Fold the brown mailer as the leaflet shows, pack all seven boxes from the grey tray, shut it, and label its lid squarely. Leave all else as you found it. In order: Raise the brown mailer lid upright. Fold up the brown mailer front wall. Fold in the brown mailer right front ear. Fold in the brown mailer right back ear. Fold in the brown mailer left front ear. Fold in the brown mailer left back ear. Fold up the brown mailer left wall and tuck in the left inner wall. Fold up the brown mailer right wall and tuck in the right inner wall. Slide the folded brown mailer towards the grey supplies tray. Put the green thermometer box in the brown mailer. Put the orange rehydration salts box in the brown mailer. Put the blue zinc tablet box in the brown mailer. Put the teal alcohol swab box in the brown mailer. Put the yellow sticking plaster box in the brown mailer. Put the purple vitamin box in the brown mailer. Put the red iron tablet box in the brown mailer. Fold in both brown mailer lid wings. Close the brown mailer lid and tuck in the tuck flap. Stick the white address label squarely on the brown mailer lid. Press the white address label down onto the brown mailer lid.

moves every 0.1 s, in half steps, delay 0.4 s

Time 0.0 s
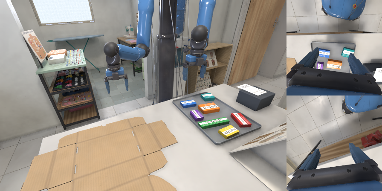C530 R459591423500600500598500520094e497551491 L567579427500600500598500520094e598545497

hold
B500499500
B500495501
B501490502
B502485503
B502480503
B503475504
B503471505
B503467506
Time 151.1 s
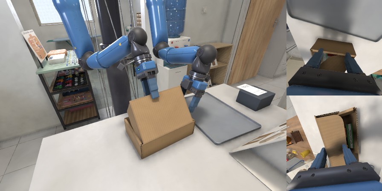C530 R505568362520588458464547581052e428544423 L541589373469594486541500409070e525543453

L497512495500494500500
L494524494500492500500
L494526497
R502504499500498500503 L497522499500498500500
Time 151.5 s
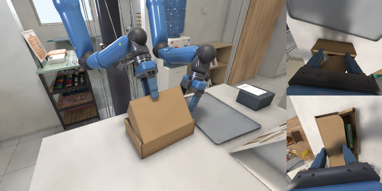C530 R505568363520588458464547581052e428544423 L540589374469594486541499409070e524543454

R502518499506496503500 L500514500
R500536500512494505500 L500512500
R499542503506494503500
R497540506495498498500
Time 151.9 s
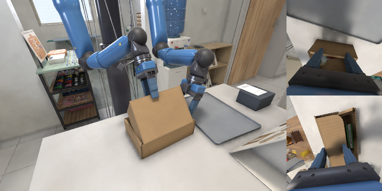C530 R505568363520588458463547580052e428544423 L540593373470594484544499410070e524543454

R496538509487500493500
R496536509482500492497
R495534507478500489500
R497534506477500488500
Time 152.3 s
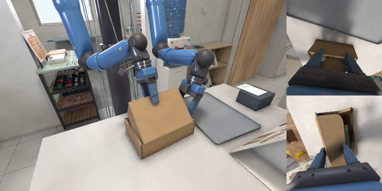C530 R505576364520590461460544581056e426545424 L540593373469594484544500410070e524543454

R496530505480500488500
R497526504486500492505
R496516505506500503500
R495506507528500514512
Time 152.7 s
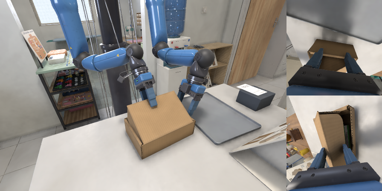C530 R504582366526582450463557574054e418545428 L540593373469594484544500410070e524543454

R496502509538502520500
R495504512541500521514
R495506512544500521500
R492512514541500521504
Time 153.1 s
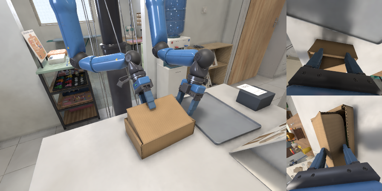C530 R502586368525583451463555574058e415545430 L540593373469594484544500410070e524543454

R493518513535500517500
R494522510528500514503
R496524509523500512500
R497524506517500509500
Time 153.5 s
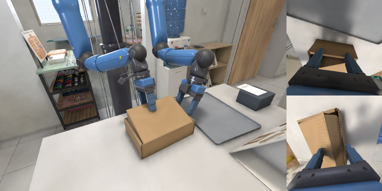C530 R501587371512597478457525587077e426545423 L540593373469594484544500410070e524543454

R497518504510500506500
R499512503
hold
R502504499
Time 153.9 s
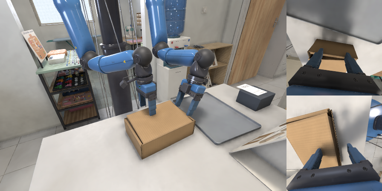C530 R500591373504600494455507589080e431544420 L540593373469594484544500410070e524543454

hold
hold
R501482497 L511480508500482500497
R500464496502500499497 L524454514498460501490
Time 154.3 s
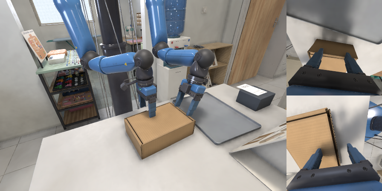C530 R500593374502600497455504589080e432543419 L540593373469594484544500410070e524543454

R497460490501500497500 L530454517496434500500
R489468483500500496492 L533468523496410500492
R481480474501500493500 L532476525494400501500
R476488465501500493494 L533480523494400501493
R476492461501502493500 L535484522495400503500
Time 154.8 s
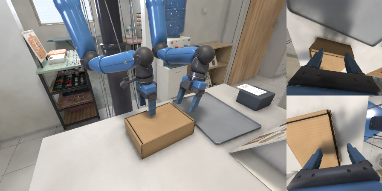C530 R500588373503600498455503589080e433543418 L543587374473593477562499422060e522544460

R478494460501502490495 L539486522493400504494
R479494462501500490500 L548486528492408507500
R477492463500500491495 L556488535488420511500
R477492463500500491500 L574498543482440517500
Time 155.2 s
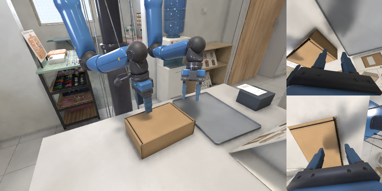C530 R496584368507600498455505589066e431543417 L549582379492592462597498475045e517545470

R477492463501500493495 L590508546475458521500
R477492463501502493500 L596514550471464525500
R477492463501502490494 L598514549469464526496
R477492463501500490500 L597512551468462525500
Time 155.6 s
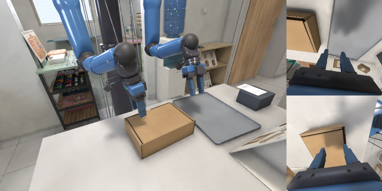C530 R490582358515599499456508590056e429544416 L562579386516589458588507548039e511545478

R477492463501500493495 L595512555468462525495
R476490461501500493500 L594510558467460527505
R476490461500500491495 L595510559465460528500
R477492463501502490500 L593512560465460528500
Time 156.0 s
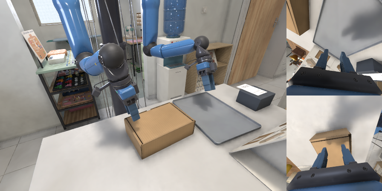C530 R485580350522598500458510590045e428543413 L583582397513581443567535566039e510545475

R477492463502502492495 L592510563465458528490
R477492463501500493500 L592510566468458529497
R478492464500500491500 L592510568466458530496
R486494478 L592508568465458528500
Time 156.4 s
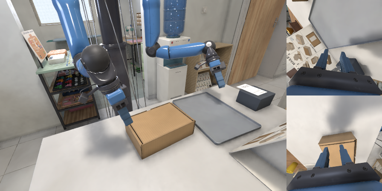C530 R481579342527596500458512590035e427543410 L601584408516569430540561569039e515545472

L584508565469462526500
L553504542482476517500
hold
L500500500500498500500
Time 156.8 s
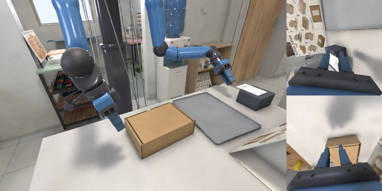C530 R475577333535594501460514590030e426542405 L624587425528552419498585553032e531544472

hold
hold
R500500500
hold
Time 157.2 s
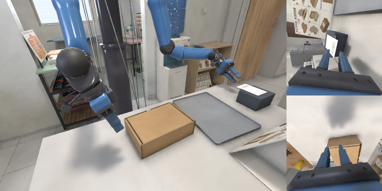C530 R475576333534594501460514590030e426542405 L634587432535545418482589541030e536543473

hold
hold
hold
L499498498
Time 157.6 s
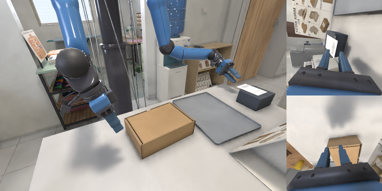C530 R475577333534594501460514590030e426542405 L634587432535545418482589542030e536543473

hold
hold
hold
L505510481
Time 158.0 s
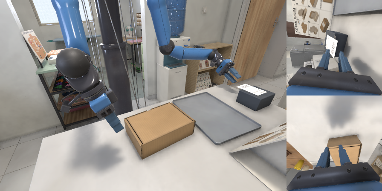C530 R475577333534594501460514590030e426542405 L634587432535545418482589542030e536543473

L512518464
L515514462
L512508468
L510502472
L510500476
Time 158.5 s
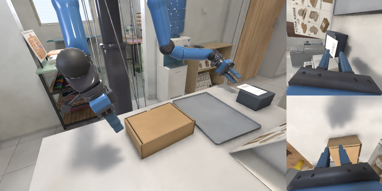C530 R475577333534594501460514590030e426542405 L634588430535545418482589542030e536543473

L506498485
hold
hold
L500500500500500500470
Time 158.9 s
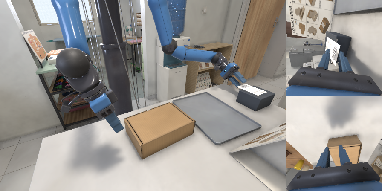C530 R475577333534594501460514590030e426542405 L637591422535545418482589542030e540542471

hold
hold
hold
hold
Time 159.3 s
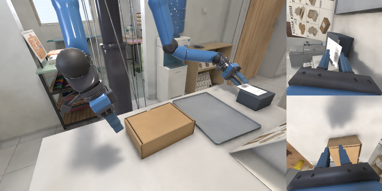C530 R475577333534594501460514590030e426542405 L638590420535545418482589542030e540542471

hold
L499496503
L499472503
L499448503
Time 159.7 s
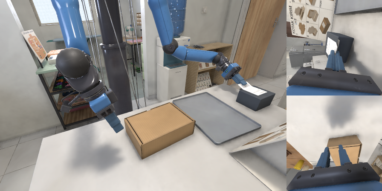C530 R475577333534594501460514590030e426542405 L638590420535545418482589542000e541542471

L499436503
L498434501
L499434498
L500440500
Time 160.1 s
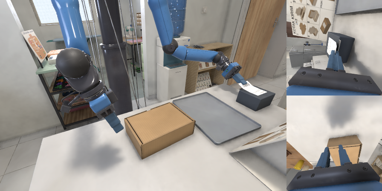C530 R475577333534594501460514590030e426542405 L638588420535545418482589541000e540542471

L500464500
L500488500
hold
hold
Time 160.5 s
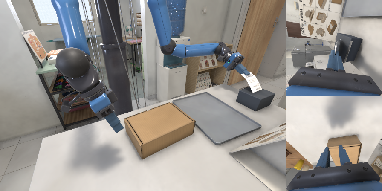C530 R475577333534594501460514590030e426542405 L638574421535545418482589542000e537543471

L472498465
L442494429503498501500
L429492418504498503500
L427492422503498501500
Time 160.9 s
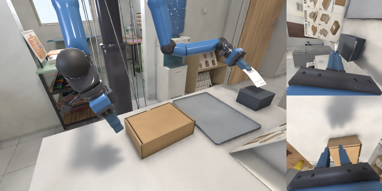C530 R475577333534594501460514590030e426542405 L638569421535545418482589542000e537543471

L424494425503498501500
L422496429503500501500
L421496432503500501500
L417498434504500503500
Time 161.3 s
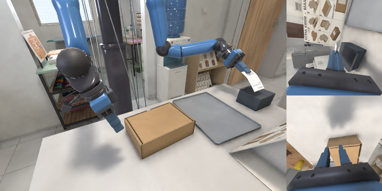C530 R475577333534594501460514590030e426542405 L628568409535547419481588543000e528544469

L413498438504498503500
L411498442
L408498446501500502500
L406500450504500503500
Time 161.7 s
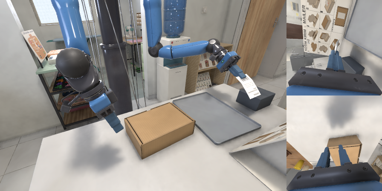C530 R475577333534594501460514590030e426542405 L611567393536550421480587545000e517545471

L404502455504500503500
L403502458502500503500
L401502461502498503500
L398502465504498503500
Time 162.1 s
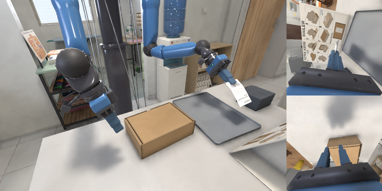C530 R475577333534594501460514590030e426542405 L591567380536552423478585547000e510545477

L398502470
L399502471503500501500
L397504475504500503500
L396504478504500503500
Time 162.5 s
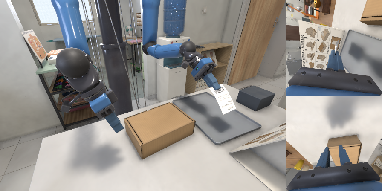C530 R475577333534594501460514590030e426542405 L567568369537555425476583550000e510544485

L395504480504500503500
L395504485504498503500
L395502488504498503500
L395502488505500504500
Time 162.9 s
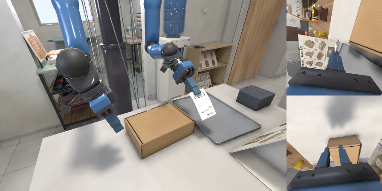C530 R475577333534594501460514590030e426542405 L547568364537557426475582551000e514544486

L394504490505500504500
L402502493
L441502496
L480502497
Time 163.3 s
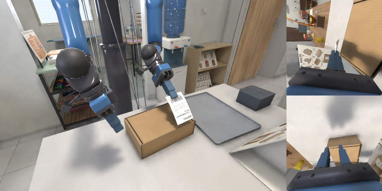C530 R475577333534594501460514590030e426542405 L521569360537559429473581553000e518545478

L498500501501500502500
hold
hold
hold
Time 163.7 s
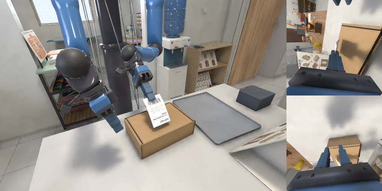C530 R475577333534594501460514590030e426542405 L504569359537561429472580554000e516545472

hold
R542494518497500502500 L500512500
R586488535494500506500 L500526500
R598488541494500506500 L500530504500502500500
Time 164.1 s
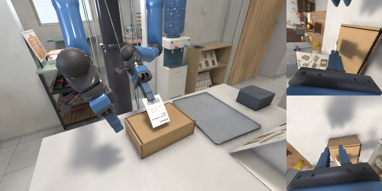C530 R475577333534594501460514590030e426542405 L504569359536561430472579554000e516545472

R593494540496500505500 L499530510
R584504540497498506500 L496530514
R574510539499498507500 L493528516
R561520535504498507500 L491528517
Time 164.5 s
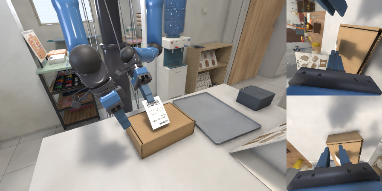C530 R487575338532595498459516590030e431541406 L504573359536561430472579554000e517545473

R545528528506498506500 L490530515
R526536518508498507500 L493532513
R508542510511498508500 L495530512
R500542504512498505500 L496526509
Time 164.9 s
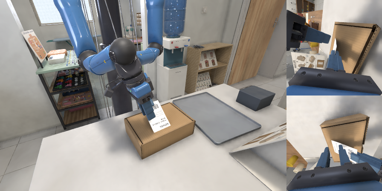C530 R503576346527596497458515589030e436540406 L503579362536561429472579554000e518545475

R497538502511498503500 L497520504
R498528501506498503500 L498512501
R500518500
R500516500
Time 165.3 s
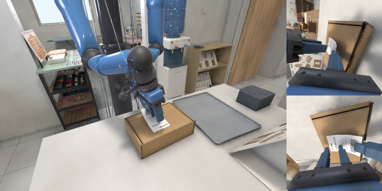C530 R509585350521598504456506589030e441538404 L501586365536561429472579554000e519545476

R500514500
R498510501
hold
hold
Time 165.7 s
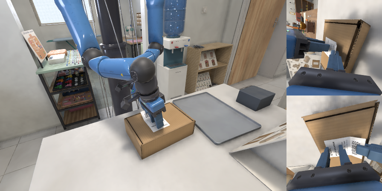C530 R509591350519598508455501589030e442538403 L501588365536561429472579554000e519545476

L498498501500500500514
L498498501500500500510
hold
hold
hold
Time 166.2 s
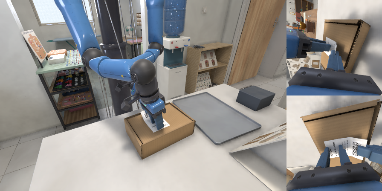C530 R509592350519598509455501589031e442538402 L501588365536561430472579555000e519545476

hold
L498500505503500501500
L493500513506500503500
L490500519507500505500
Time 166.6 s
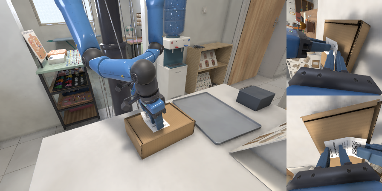C530 R509592350519598508455501589030e442538402 L501588365536561429472579555010e519545476

L491500521509500504500
L509498525
L541498532503500501500
L565496535
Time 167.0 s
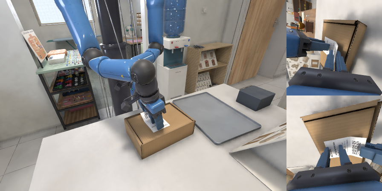C530 R509592350519598508455501589030e442538403 L500588368534564432471576557010e519545477

L573494533
L578490530504500503509
L585482526512500505500
L588474522516500507518
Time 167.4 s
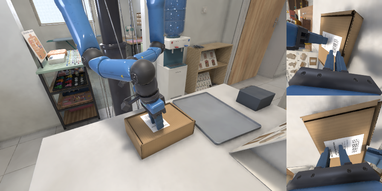C530 R509592350520598508455501589030e442538403 L505588374534567434470574560010e522544482

L591470520518498508500
L591470520518498508510
L589468517516500507500
L591468516516500507500
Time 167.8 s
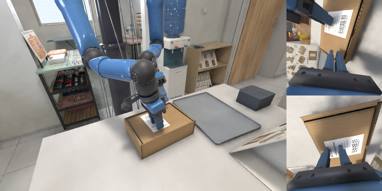C530 R509592350519598508455502589030e442538403 L523585380531572438468570564012e522542494

L594468517515500506500
L571476513511500503500
L533488507
hold
